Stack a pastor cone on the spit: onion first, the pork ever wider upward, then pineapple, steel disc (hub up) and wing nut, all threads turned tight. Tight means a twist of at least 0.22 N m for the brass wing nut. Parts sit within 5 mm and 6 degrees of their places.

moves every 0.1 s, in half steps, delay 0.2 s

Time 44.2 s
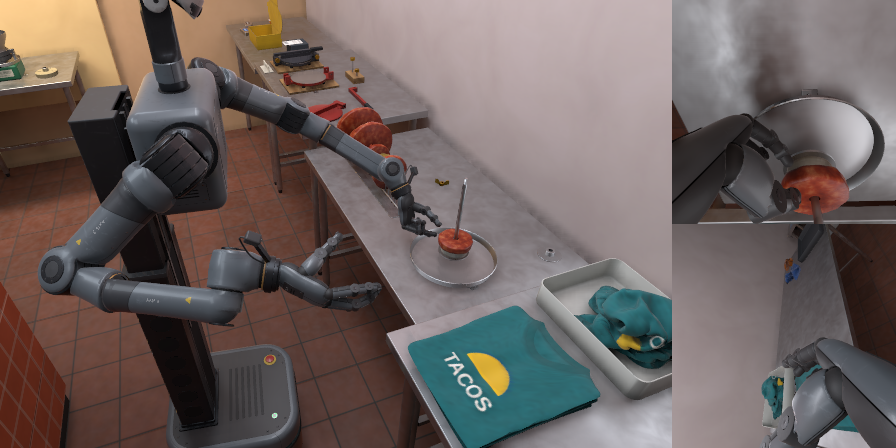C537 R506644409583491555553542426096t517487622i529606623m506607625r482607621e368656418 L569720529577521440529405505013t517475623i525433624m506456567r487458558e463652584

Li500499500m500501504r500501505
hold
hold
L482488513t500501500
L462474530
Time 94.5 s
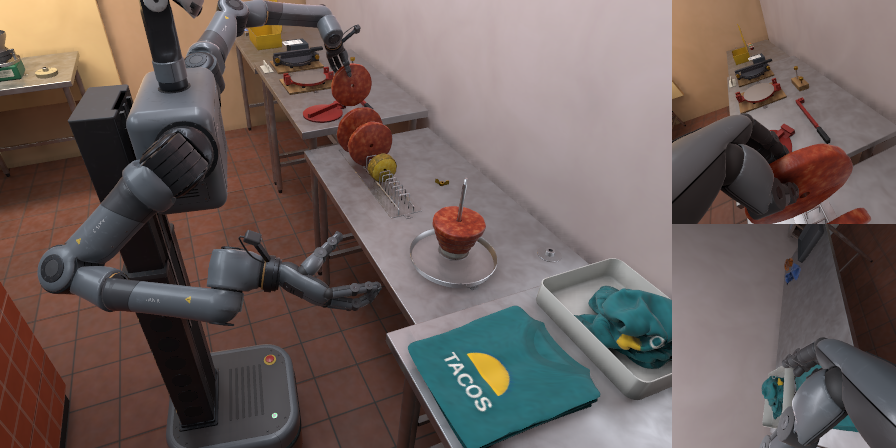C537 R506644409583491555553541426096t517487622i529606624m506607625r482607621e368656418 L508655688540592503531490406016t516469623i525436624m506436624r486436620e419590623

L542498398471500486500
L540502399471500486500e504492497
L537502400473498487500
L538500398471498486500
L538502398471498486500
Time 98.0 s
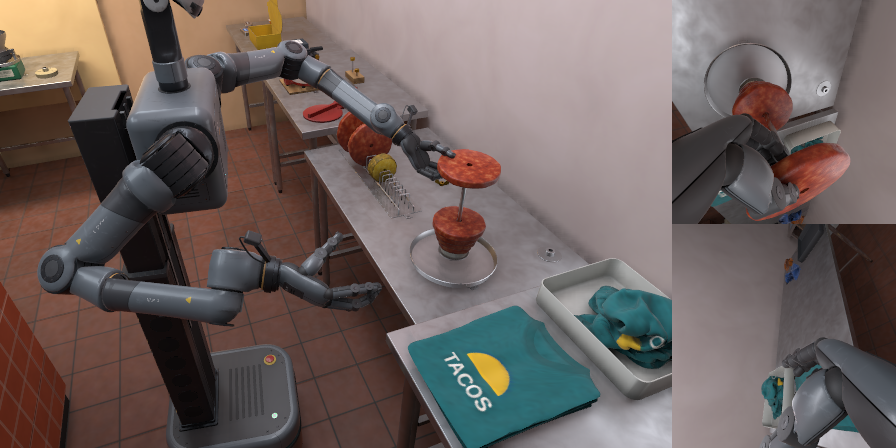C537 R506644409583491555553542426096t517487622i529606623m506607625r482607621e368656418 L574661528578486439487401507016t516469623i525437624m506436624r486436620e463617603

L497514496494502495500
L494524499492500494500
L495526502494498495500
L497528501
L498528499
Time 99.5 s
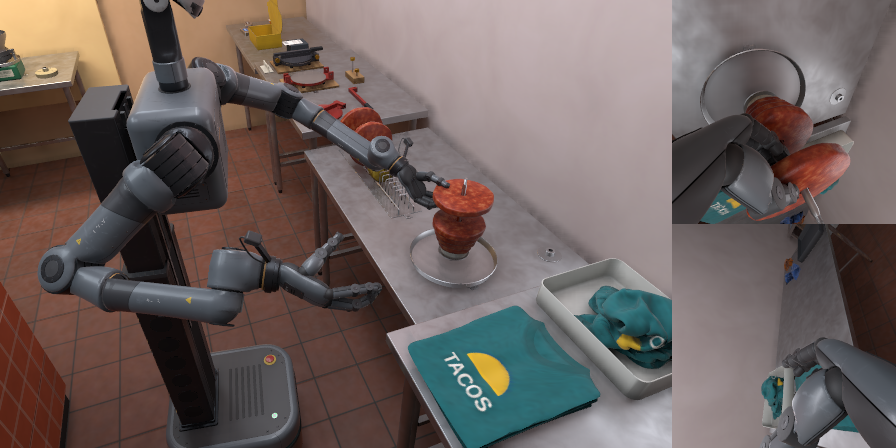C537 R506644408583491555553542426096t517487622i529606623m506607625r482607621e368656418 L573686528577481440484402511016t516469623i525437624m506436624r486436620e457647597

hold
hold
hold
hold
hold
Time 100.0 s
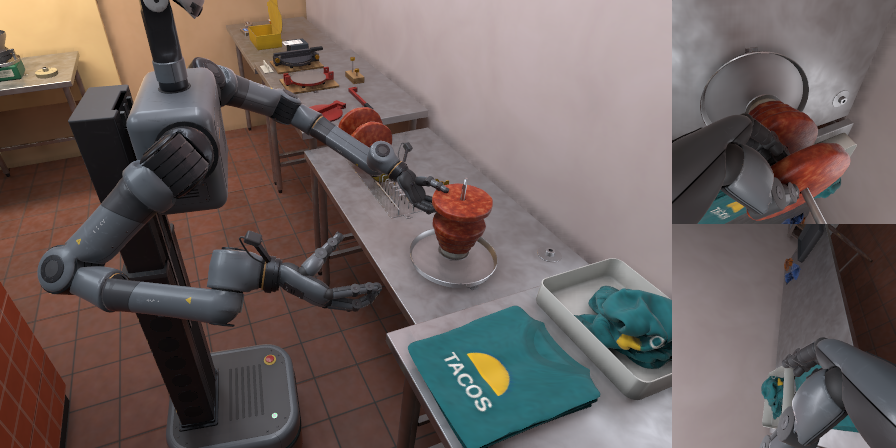C537 R506644409583491555553542426096t517487622i529606623m506607625r482607621e368656418 L573689528577481440484402511016t516469623i525437624m506436624r486436620e456650596

L498494499
hold
hold
hold
L495500497504502506500t501486496i499508498m500504499
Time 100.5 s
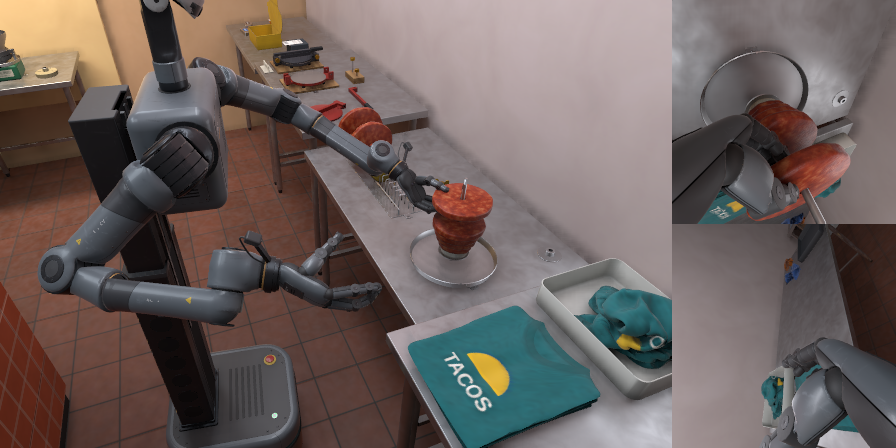C537 R506644409583491555553542426096t517487622i529606623m506607625r482607621e368656418 L573688528577481440484402511016t516469623i525437624m506436624r486436620e456650596

L494502499508502511500t500498500i500501500m500501500r500501500
L495502502510500512500t500501500i500499500m500499500r500499500
L490506506511500514500t500501500i500498500m500498500r500498500
L487506509511500514500t500501499i500499499m500499499r500497500
L485508512511500514500t500502499i500499499m500498499r500497500
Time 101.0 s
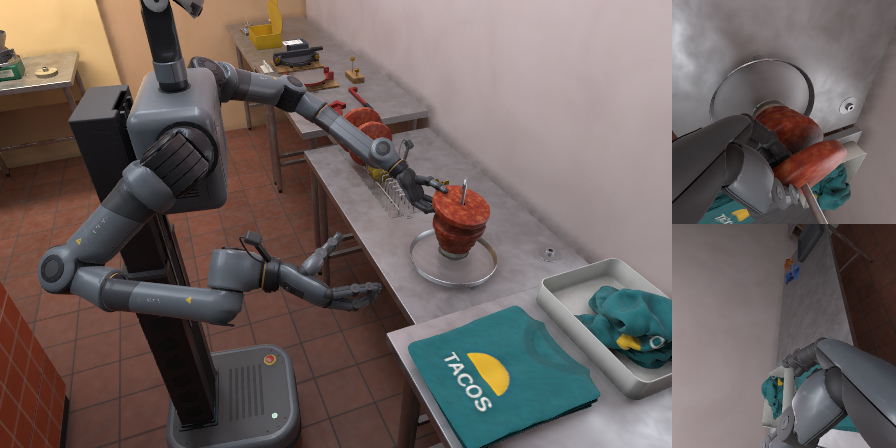C537 R506644409583491555553542426096t517487622i529606623m506607625r482607621e368656418 L572690528578491438492400505021t516472624i525434624m506434625r486436620e460640598

L485508512512500515500t500502500i500498500m500498500
L486508515512500515500m500498500
L487508513511500514500
L487508513511500514500
L487506512511500514500
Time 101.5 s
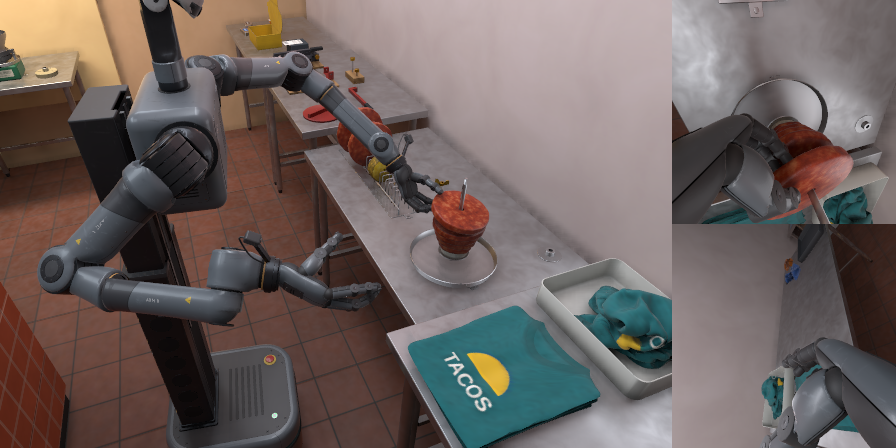C537 R506644409583491555553542426096t517487622i529606623m506607625r482607621e368656418 L568693532579508439506400494026t516474623i526431624m506431624r486432620e466624598

L487506513510500512500i500502500
L486508511505500507500i500503499
L487508509t500501500m500503500
L490508506t501501500i500501500m500501500r500499500
Li500499501
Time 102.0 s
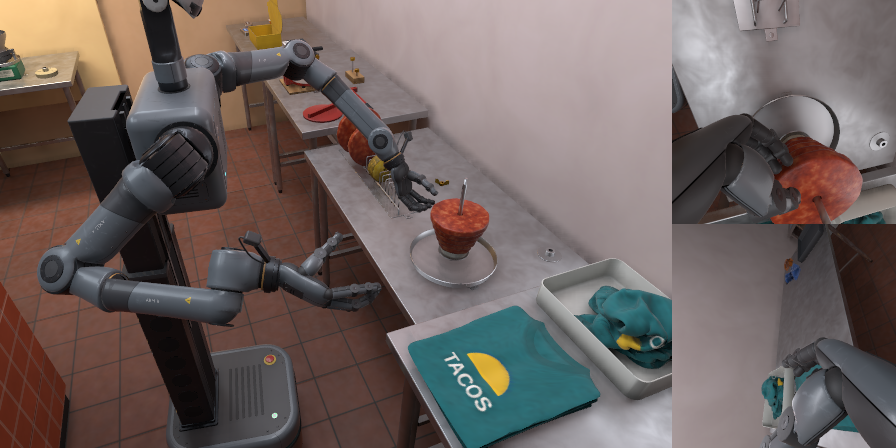C537 R505644408583491555553542426096t517487622i529606623m506607625r482607621e368656418 L565695535577520440515402487026t516474623i525432624m506431624r486432620e468615597

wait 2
Li500499500
L500500500
L500502500
L500504500
hold
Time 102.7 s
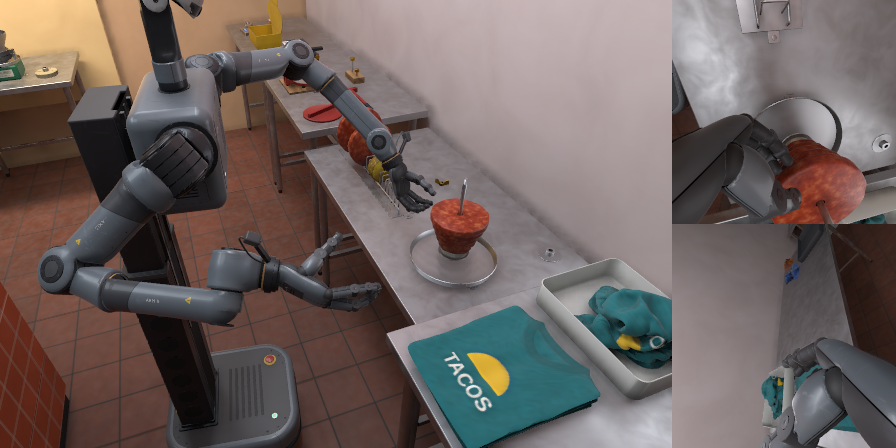C537 R506644408583491555553542426096t517487622i529606623m506607625r482607621e368656418 L564696535577520440515402487027t517475623i526431625m506432624r485431620e468615598

hold
hold
L482490513505502503500t500504500i500497500m500496500r500496501
L461480529511502505500
L444474550517502506500t500503500e483416516
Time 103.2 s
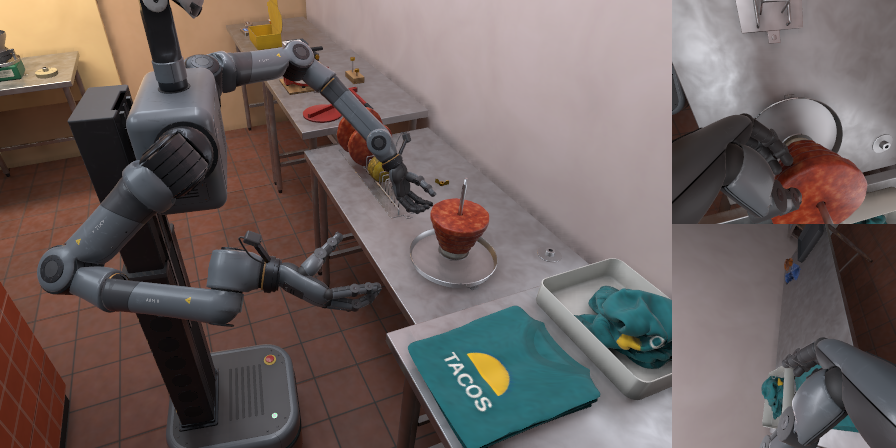C537 R506644408583491555553542426096t517487622i529606623m506607625r482607621e368656418 L564697536577521440516402486027t517475623i526431625m506431624r485431620e468615598

L436472564521504508500r500499500e474408516
L443476581526504511500e470418514
L456482592529504514500e468440515
L465486596530506515500e464462522
L468488598533506514500e461480529
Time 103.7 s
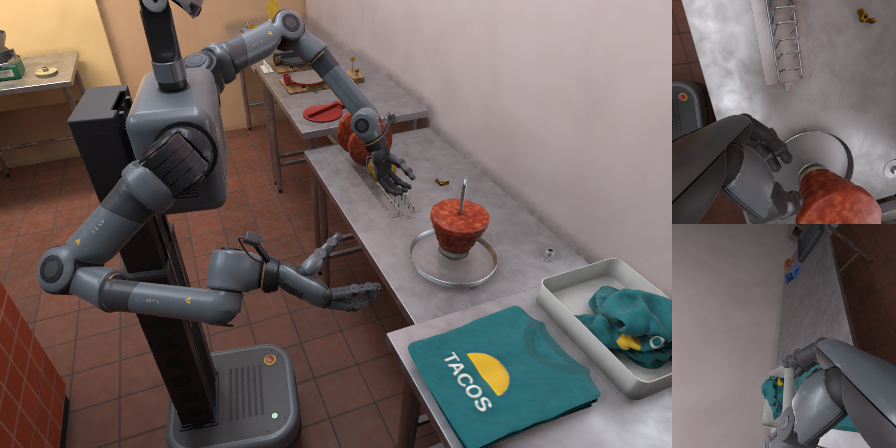C537 R505644408583491555553542426096t517487622i529606623m506607625r482607621e368656418 L549691553573538443522408468034t517478623i526428625m506428624r485428621e462595602

L469488601533506514500e459492533
L468488600533504514500e459502533
L468488600533504514500e461500528
L467488600533504514500e467496521
L470488599531504514500e468496520
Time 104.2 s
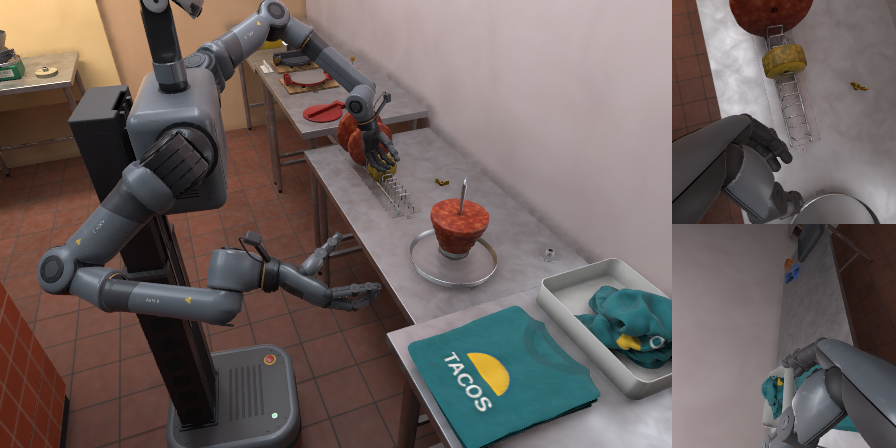C537 R506644409583491555553542426096t517487622i529606623m506607625r482607621e368656418 L540688579564562455531425442034t517478623i526428625m506428624r485428621e451590610

L470490599531504514500e473492513
L468490598533504514500e475500514
L468488598533504514500
L468490598531504514500
L469490597531506514500
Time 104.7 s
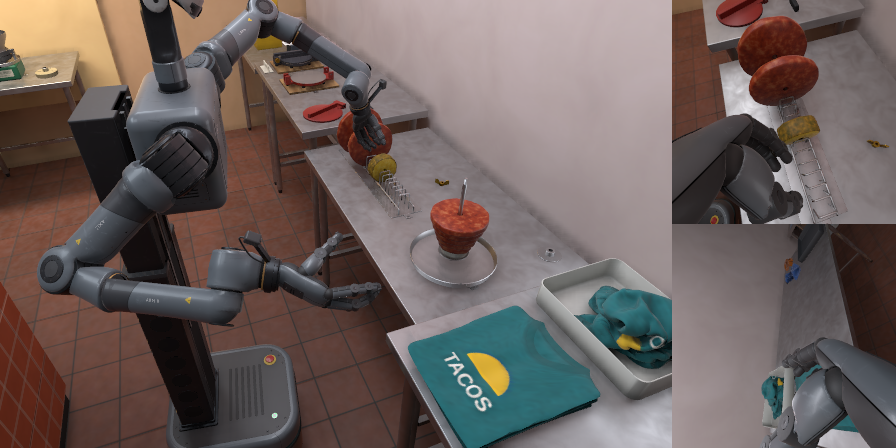C537 R506644409583491555553542426096t517487622i529606623m506607625r482607621e368656418 L531686607554580473536450421034t517478623i526428625m506428624r485428621e442589615

L470490595533504514500e482504509
L469490597533504514500
L468492596531504514500
L469494592529504513500e487508509
L480508580526504511500e499518506
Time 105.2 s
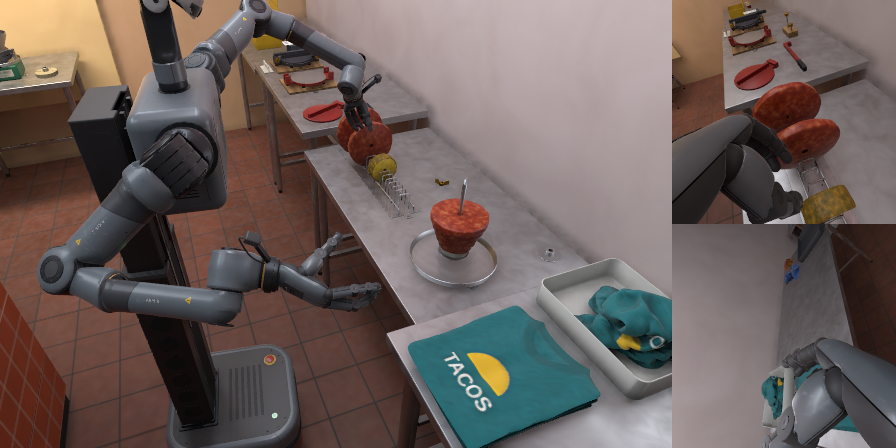C537 R506644408583491555553542426096t517487622i529606623m506607625r482607621e368656418 L522683634542591497536480409034t517478623i526428625m506428624r485428621e437589617

L492524565522502509500e516520499
L503534538e526516493
L511534514504500500500e526516493
L508522502
hold
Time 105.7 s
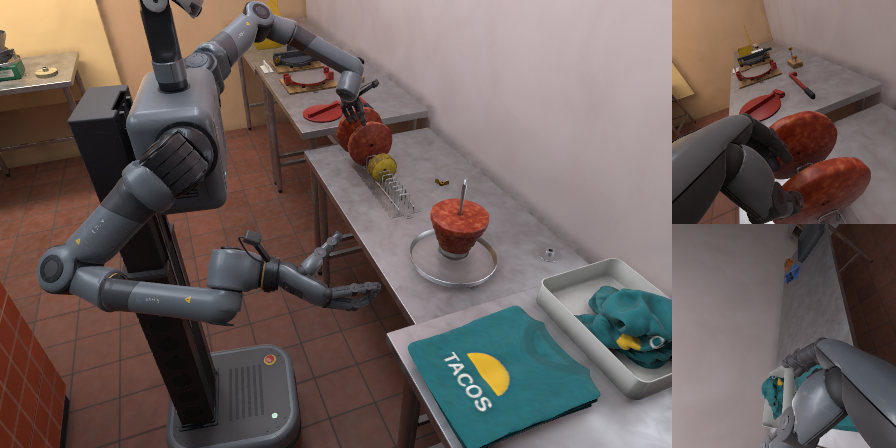C537 R506644409583491555553542426096t517487622i529606623m506607625r482607621e368656418 L519688652535593512535499406034t517478623i526428625m506428624r485428621e438593618

hold
hold
hold
hold
L512524504
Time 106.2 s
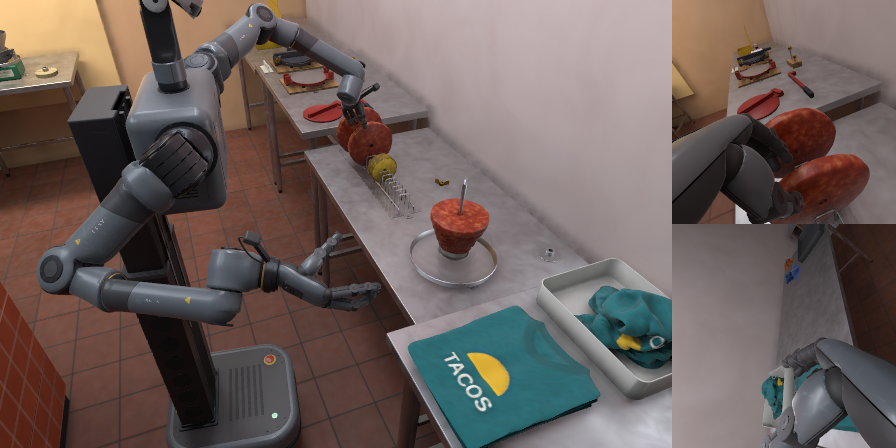C537 R505644409583491555553541426096t517487622i529606623m506607625r482607621e368656418 L519690652535593513535500406034t517478623i526428625m506428624r485428621e441594617

L521546508
L521550508
L516544508
L513536506
L510528503
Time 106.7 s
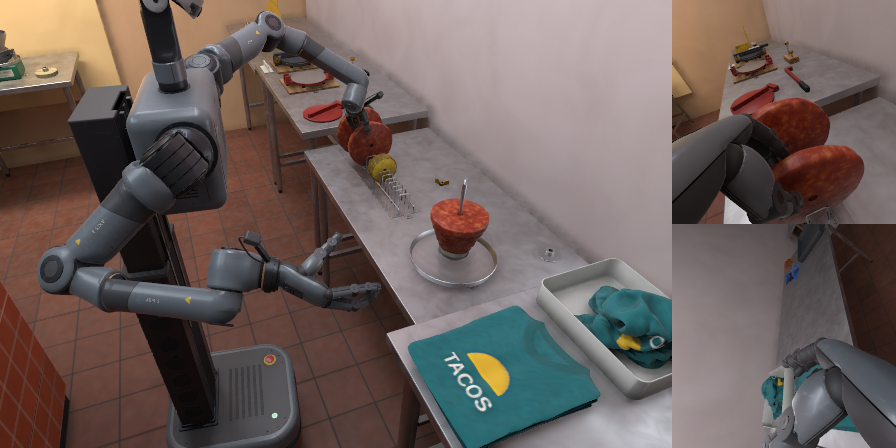C537 R506644409583491555553542426096t517487622i529606623m506607625r482607621e368656418 L523699653535593513535500406034t517478623i526428625m506428624r485428621e446599616

L504514500
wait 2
L500500500
hold
Lt500495500i500505500m500504500r500505500
hold
Lt500495500i500505500m500504500r500506500
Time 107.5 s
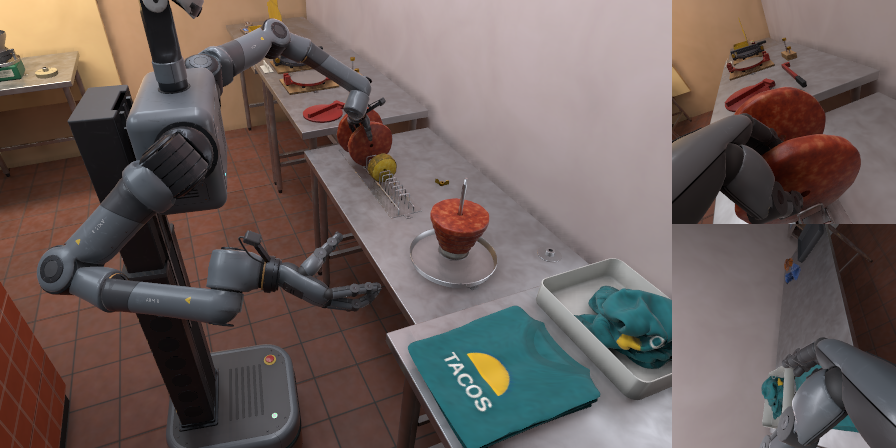C537 R506644409583491555553542426096t517487622i529606623m506607625r482607621e368656418 L525704654535593513535500406034t517478623i526428625m506428624r485428621e450604614

Lt500496500i500505500m500504500r501506500
Lt500497500i500505500m500504500r501506500
Lt500497500i499505500m500504500r501506500
Lt500501500i499506500m500504500r500501500
Li500500499m500504500
